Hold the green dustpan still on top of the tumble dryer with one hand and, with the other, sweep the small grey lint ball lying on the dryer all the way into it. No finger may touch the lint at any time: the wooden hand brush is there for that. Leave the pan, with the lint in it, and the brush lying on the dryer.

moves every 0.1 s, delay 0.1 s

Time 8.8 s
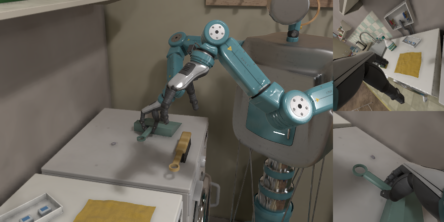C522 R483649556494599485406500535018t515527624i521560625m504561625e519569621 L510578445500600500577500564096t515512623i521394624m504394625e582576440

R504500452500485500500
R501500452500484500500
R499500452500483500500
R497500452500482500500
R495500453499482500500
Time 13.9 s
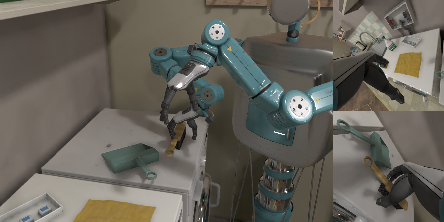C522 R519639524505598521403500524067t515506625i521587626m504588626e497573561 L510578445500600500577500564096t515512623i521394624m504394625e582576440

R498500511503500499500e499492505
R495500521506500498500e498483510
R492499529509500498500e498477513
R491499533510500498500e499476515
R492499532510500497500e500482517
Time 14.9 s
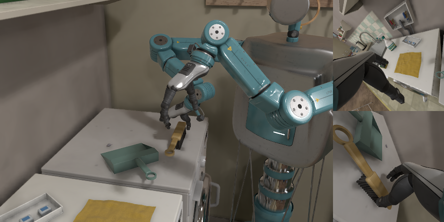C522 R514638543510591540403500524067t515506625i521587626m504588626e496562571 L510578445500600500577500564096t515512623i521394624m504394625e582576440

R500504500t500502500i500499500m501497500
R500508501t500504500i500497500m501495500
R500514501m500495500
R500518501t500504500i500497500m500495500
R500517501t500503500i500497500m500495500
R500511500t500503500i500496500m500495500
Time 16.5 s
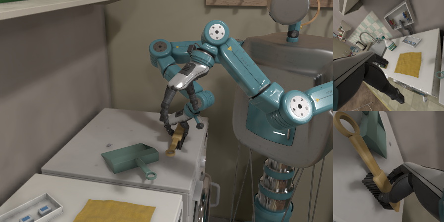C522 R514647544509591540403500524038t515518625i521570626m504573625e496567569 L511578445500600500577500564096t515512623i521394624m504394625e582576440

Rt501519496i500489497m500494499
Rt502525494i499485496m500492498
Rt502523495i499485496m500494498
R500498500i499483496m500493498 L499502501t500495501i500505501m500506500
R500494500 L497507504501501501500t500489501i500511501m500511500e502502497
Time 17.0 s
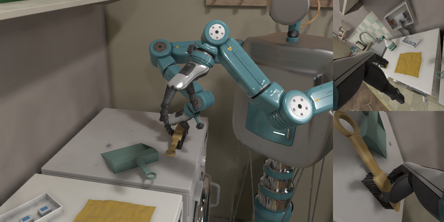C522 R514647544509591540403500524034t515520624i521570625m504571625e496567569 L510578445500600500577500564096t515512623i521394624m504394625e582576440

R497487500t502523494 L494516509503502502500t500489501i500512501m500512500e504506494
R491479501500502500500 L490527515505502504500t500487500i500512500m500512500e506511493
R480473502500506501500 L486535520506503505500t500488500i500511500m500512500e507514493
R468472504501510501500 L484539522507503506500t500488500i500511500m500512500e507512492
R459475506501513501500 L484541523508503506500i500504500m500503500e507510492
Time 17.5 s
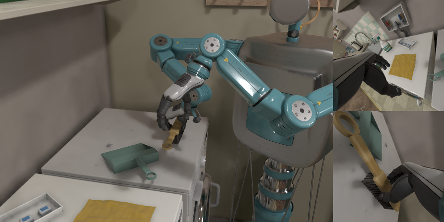C522 R510639544510592539404499527034t515520624i521569626m504570625e497562574 L506588451495600506579501561070t515496624i521411626m504410625e584580438

R453481507501514502500 L483542523508504505500t500499500m500501500e506508493
R449489507501515502500 L483541523508504505500t500498500i500502500m500501500e505506495
R447495507501516502500 L483541523508504506500t500488499i500509499m500506499e503505497
R446498507501516503500 L483541523508504506500t500499500i500502500m500502500e502503499
R446500507502516503500 L484542523508504505500t500495500i500503500m500503500e499502502
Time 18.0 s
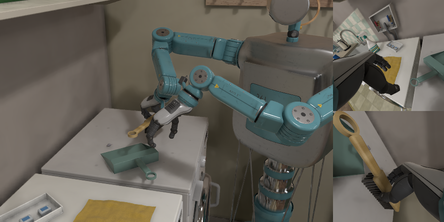C522 R483630548519591536416497554034t515520624i521569626m504570625e499557583 L496612465486597521583500556049t515484624i521421625m504418625e587584435

R445501508502516502500 L483541523508503505500t500505500i500497500m500500501e497501506
R445502507502516502500 L483541523508503505500e495503510
R447506507502516503500 L483540522508504505500e495511515
R449513506502515503500 L484538521508504505500e496519520
R455518505501513502500 L487531517506502504500e497518520
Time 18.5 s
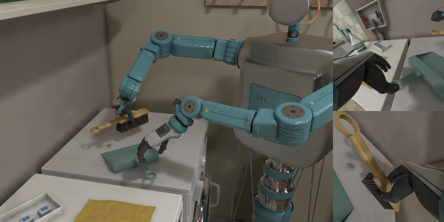C522 R458631552527591533434493574034t515520624i521569626m504570625e497560575 L488632476480592534586500551053t515487624i521419625m504419626e585586439

R463522504501510502500 L492520512504501503500
R473522503501508502500 L495511507502501502500
R483517501501505502500 L498505503
R492512500
R497506500501500501500
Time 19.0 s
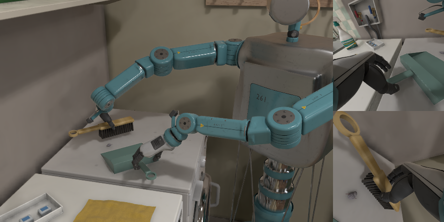C522 R440642554531591528449490585034t515520624i521569626m504570625e498574554 L484642482478588541588500548054t515488624i521419625m504419626e584592446

hold
hold
hold
L500504500t500498500i500501500m500502499
L500508500t500494500i500505500m500506499
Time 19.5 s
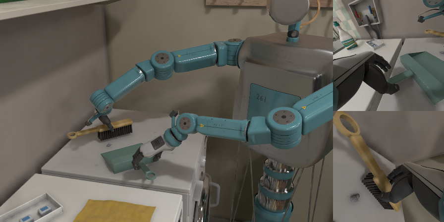C522 R440643554530591529449490585034t515520624i521569626m504570625e498575553 L484642482477588541588500548054t515488624i521419625m504419626e584592446

L500514500
L499518501i500505500m500505500
L499516501t500496500i500504500m500504500
L500510500i500505500m500504500
L500505499t500497500i500504500m500504500
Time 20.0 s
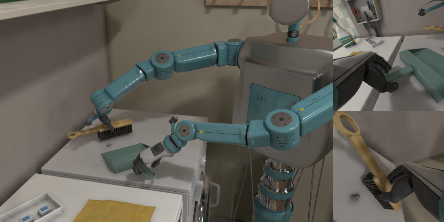C522 R440643554530591529449489585034t515520624i521569626m504570625e498575553 L483648483478588541588500548041t515482624i521425625m504426625e584595449

Lt500496500i500504500m500504500
Li500504500m500504500
Lt500496500i500504500m500504500
Lt500496500i500504500m500504500
Lt500496500i500504500m500504500
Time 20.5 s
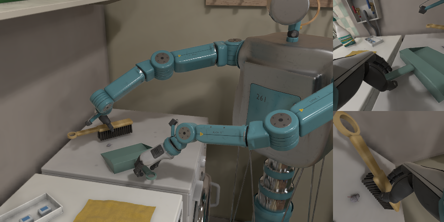C522 R440643554530591529449489585034t515520624i521569626m504570625e498575553 L483650482477588541588500548030t516477624i521431625m504432625e584595450

Lt500496500i500504500m500504500
Lt500496500i500504500m500504500
Lt499496500i500504500m500504500
Lt499501500i500505500m500499500
Lt500495498i500502499m500501499
Lt501486496i500507497m500504498
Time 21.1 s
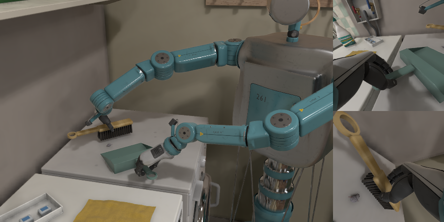C522 R440643554530591529449489585034t515520624i521569626m504570625e498575553 L483650482477588541588500548022t515474625i521437626m504436625e584595450

Lt502477493i499511496m500507498
R500501500 Lt502478493i499513495
R501505501500500499500 Lm500507497
R503508498499499498500 L500499500m500508497
R507507490497498498500 Li500513496
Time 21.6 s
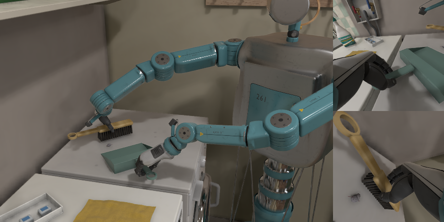C522 R440645554531591529448491585034t515520624i521569626m504570625e498577553 L483650482477588541588500548018t515471624i521438625m504437625e584595450

R509504482496496498500
R510501476495496497500 L501499500
R508500476495496497500
R505499480496498499500
R504499485497499499500
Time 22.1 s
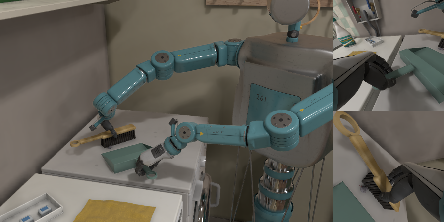C522 R444646544533591524443499582034t515520624i521569626m504570625e498575553 L484649482477588541588500548018t515471624i521437625m504437625e584595450

R504499487498500499500
R505499488
R506499487
R507499486500500499500
R507499485
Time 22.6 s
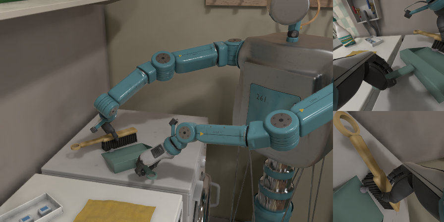C522 R447646537533592522443501582034t515520624i521569626m504570625e499575549 L484649482477588541588500548018t515471624i521437625m504437625e584595450

R509500483501500499500
R510500482501500499500
R511500480
R511499479e506499483
R512499478e506499483
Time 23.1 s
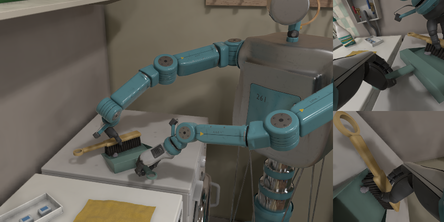C522 R452646527535591523443501582034t515520624i521569626m504570625e502576541 L483649482477588541588500548018t515471624i521438625m504437625e584595450

R513499477e506500484
R511498482
R506495490
R501488498
R497480505
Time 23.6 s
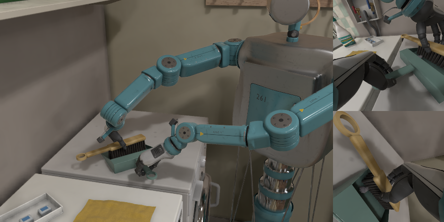C522 R457644519535591523443501582034t515520624i521569626m504570625e503576536 L484649482477588541588500548018t515471624i521437625m504437625e584595450

R496473507
R497470505
R494474502500496500500
R490483499500490499500
R486492497501484499500
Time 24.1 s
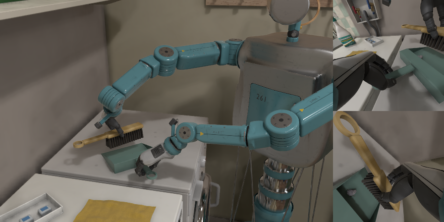C522 R453631521533591525438502578034t515520624i521569626m504570625e501567542 L484649482477588541588500548018t515471624i521437625m504437625e584595450

R483498496501482500500
R482499495500481501500
R483499496500481501500
R483499496500481500500e499493505
R483500496500481500500
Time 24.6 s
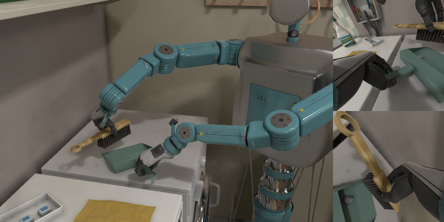C522 R444631520523591535415501553034t515520624i521569626m504570625e500565543 L484649482477588541588500548018t515471624i521437625m504437625e584595450

R482500496500481500500
R482499497500481500500
R483499497500481501500
R483499497500481501500
R483500497500481500500
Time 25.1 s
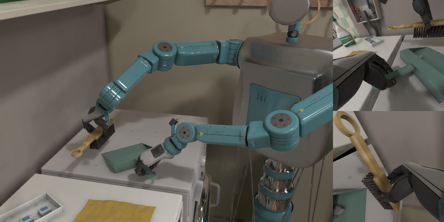C522 R435630518510591541403500524034t515520624i521569626m504570625e499564546 L484649482477588541588500548018t515471624i521437625m504437625e584595449

R483500497499481500500
R483501497499481500500
R483501497500481501500
R483509497500481501500e499503507
R483520497500481500500e500511504
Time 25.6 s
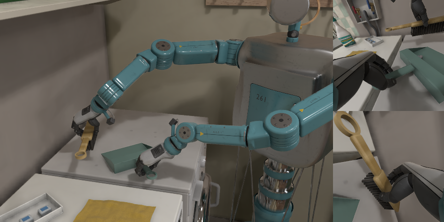C522 R425632516494591542401500486034t515520624i521569626m504570625e498564552 L484649482477588541588500548018t515471624i521438625m504437625e584595450

R486528498500484500500e500517500
R490531499500489500500e502520497
R495526499499494500500e502517495
R498517499 L500499500t503480493
R500509499
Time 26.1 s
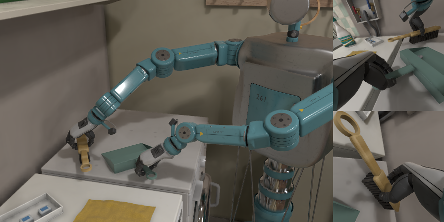C522 R420645516487591540405500469034t515520624i521569626m504570625e498572551 L483649482477588541588500548018t515471624i521438625m504437625e584595450

hold
hold
hold
R500500501t501517496i499487496m500494498 L500500500t502485496i499510497m501506498
R500501501t500506499i500495499m500498499 L500501500t501495499i500503499m500502499
Rt500499500i500501500m500501500 Lt500501500i500499500m500499500
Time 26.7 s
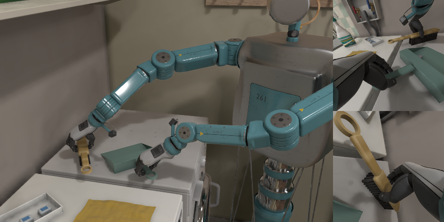C522 R420647516487591539405500469035t515519624i521569626m504570625e499574550 L483650482477588541588500548019t516471624i521437625m504437625e584595450

Rt500499500i500502500m500502500 Lt500501500
R500499500t500499500i500502500m500503500 L500497500t500501500i500498500m500498500
R500497500500499500500t500499500i500503500m500503500 L500493500t500502500i500498500m500497500
R501489499t500495500i500507500m500506500 L502484499t500505500i500493500m500493500
R504482498t500489499i500512499m500510500 L506476496499501499500t500511500i500489500m500489500
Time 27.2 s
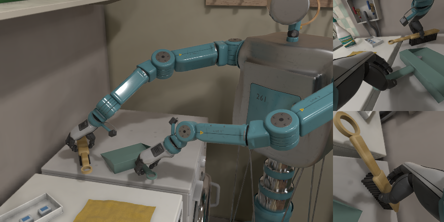C522 R420645516487591539405500468043t515516624i521574626m504575625e498572551 L484646482477588541588500548026t515475624i521433625m504433625e584594448

R513480495498499499500t500492500m500509500 L517475490495503497500t500513500i500486500m500486500e506486473
R523484492495498498500t500496500 L528478485492504496500i500489500e511484465
R534491488493497497500i500502500 L538484480489505495500e516485462
R543498485492496497500t500501500 L544487477488506494500e520485462
R547502484491496496500 L545490476487506493500
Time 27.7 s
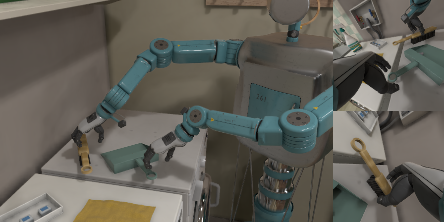C522 R431638511488594532406499465059t515509624i521584625m504583625e497564560 L497637475484594530590501543053t515487624i521419625m504419625e588588435

R548503483490496496500e500491520 L542491478488506493500
R548503483490496495500 L532493484491505495500
R549503483491495495500 L522496489494504497500
R549503483491495495500 L511498495497502498500
R548504483491496495500 L503500498
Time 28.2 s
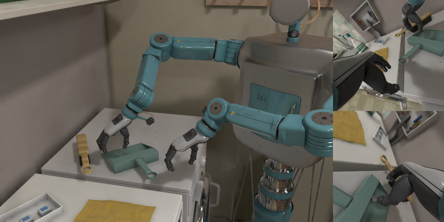C522 R456640502492599514409499458059t515510624i521584625m504583625e497561570 L514633466493599515594501535054t515488624i521419625m504419625e597583421

R545504484491496495500e500503503
R541503485492496495500e500501502
R530502489495497496500
R519501493497498497500
R509501497
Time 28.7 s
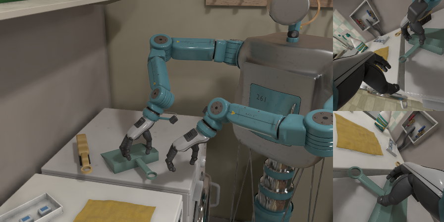C522 R477641494499600501412500452059t515510624i521584625m504583625e497562572 L514633465494599515594500535054t515488624i521419625m504419625e598582421

R503500499
hold
hold
R500504500t500503500i500497500m500497500
R500508501t500506500i500495500m500495500
R499515501500499500500i500495500
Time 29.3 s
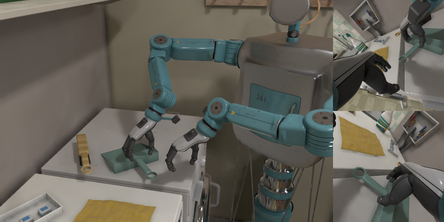C522 R478642493500600500412500452058t515510624i521583625m504583625e497563572 L514633465494599515594500535054t515488624i521419625m504419625e598582421

R498518501t500505500i500495500m500495500
R499516501t500504500i500495500m500495500
R500510501t500504500i500495500m500495500
R500505501t500504500i500495500m500495500
Rt500504500i500495500m500495500
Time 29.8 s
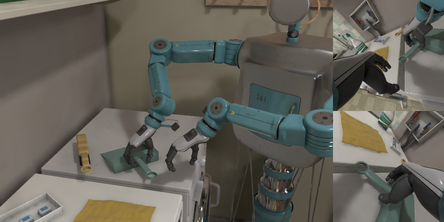C522 R478649494500600501413500451043t515517624i521575625m504575625e496567571 L514633465494599515594500535054t515488624i521419625m504419625e598582421

Rt500504500i500495500m500495500
Rt500504500i500495500m500495500
Rt500504500i500495500m500495500
Rt500504500i500495500m500495500
Rt500504500i500495500m500495500
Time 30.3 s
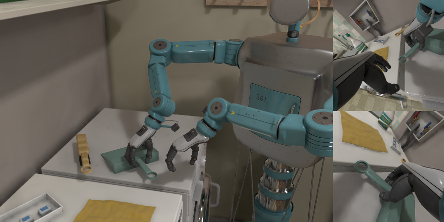C522 R478650494500600500413500451030t515523624i521568625m504568625e496567571 L514633465494599515594500535054t515488624i521419625m504419625e598582421

Rt500504500i500495500m500495500
Rt500504500i500495500m500495500
Rt499500500i500495500m500499500
Rt500505499i500497499m500498499
Rt501515496i500493497m500496498
Rt502525492i500488495m501493497
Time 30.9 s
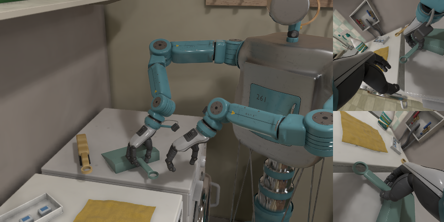C522 R478649494500600500413500451020t515526624i521561625m504562625e496567571 L514633465494599515594500535054t515488624i521419625m504419625e598582421

R499500502t502526492i499486495m501492497
R497499506500502500500t502525492i499485495m501491497
R493498515501505500500
R489498524501509501500i500484494m500491496e501494515
R485498533502512501500
R482498539502513501500
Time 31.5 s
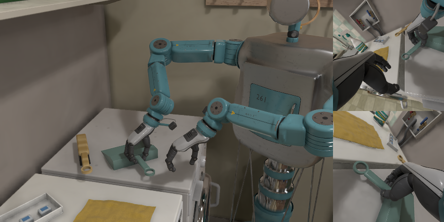C522 R475649500499600501410500457018t515528624i521561625m505562626e497566575 L514633465494599515594500535054t515488624i521419625m504419625e598582421

R480498543502514501500
R480499545502515500500
R480500546501515500500e508498528
R480500546501515500500
R481499546500515500500
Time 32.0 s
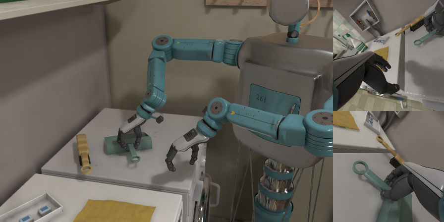C522 R465649522499600504402500481018t515528624i522561625m505562625e500566589 L514633465494599515594500535054t515488624i521419625m504419625e598582421

R481500545500515500500
R481500545501515500500t504525491
R481500546501515500500
R481499546500515500500
R481499546500515500500
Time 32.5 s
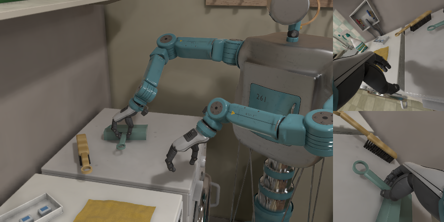C522 R454649549501600504401500511018t516528624i522561625m505562625e507567605 L514633465494599515594500535054t515488624i521419625m504419625e598582421

R481500545500514500500
R481500545500514501500
R481500544500514501500
R482501541499513501500
R484501537499512501500
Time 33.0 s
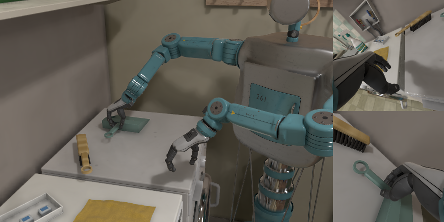C522 R445648570501600503406500534018t516528624i522561625m505562625e511568611 L514633465494599515594500535054t515488624i521419625m504419625e598582421

R485501532498511501500
R488501525498509501500
R492500517499505501500
R496500509500503501500
hold
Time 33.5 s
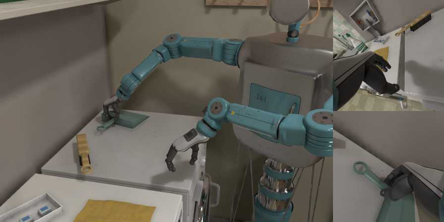C522 R438649586500600500413500550018t516528624i522561625m505562625e513569613 L514633465494599515594500535054t515488624i521419625m504419625e598582421

hold
hold
hold
Rt503519494i498488496m500493497
R500501499t501506499i499496499m500498499
Rt500499500i500501500m500501500
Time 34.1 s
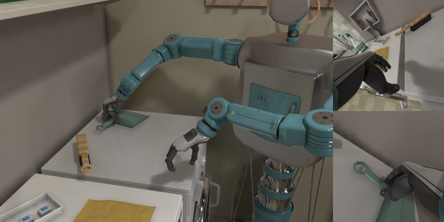C522 R438649586500600500414500551018t516528624i522561625m504562625e512569613 L514633465494599515594500535054t515488624i521419625m504419625e598582421

Rt500499500i501501500
R500499501t500499500i501502500m500502500
R500496501t500498500i500502500m500503500
R500488500t500495500i500507500m500507500
R500479499t499490500i500512500m500512500
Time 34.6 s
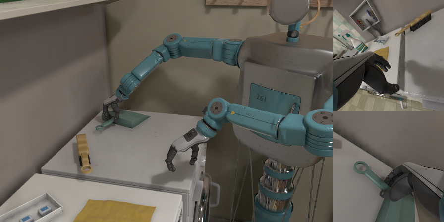C522 R438648586500600500414500551024t516525625i522564626m504565625e513568614 L514633465494599515594500535054t515488624i521419625m504419625e598582421

R501471499500498500500t499486500i500516500m500515500
R503467499500495499500t499491500i499512500
R506467498500490499500
R508469497500486500500
R510471496500484500500
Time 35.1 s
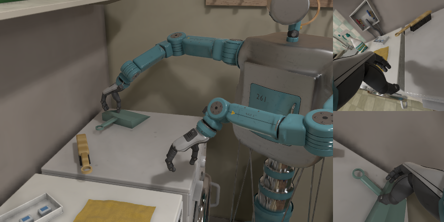C522 R439634585500600500410500544053t515513625i521581626m504580625e517567619 L514633465494599515594500535054t515488624i521419625m504419625e598582421

R511472495500483500500
R510473495500483500500
R509475496500485500500e513505510
R507482497500489500500e510506506
R504489498500493499500
